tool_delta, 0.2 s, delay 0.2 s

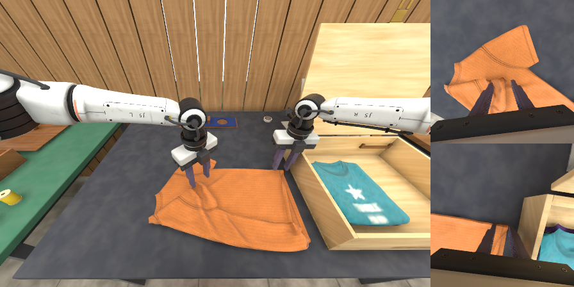R 260 449 361, 0 100 0, 100 0 0, 35. L -55 432 294, 0 100 0, 74 0 67, 50. Base. Head 0 42. Camera 1286, 0 67 74, 100 0 0

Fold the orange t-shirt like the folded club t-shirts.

R500500500 L500500505500500500500 B500500500 E501500
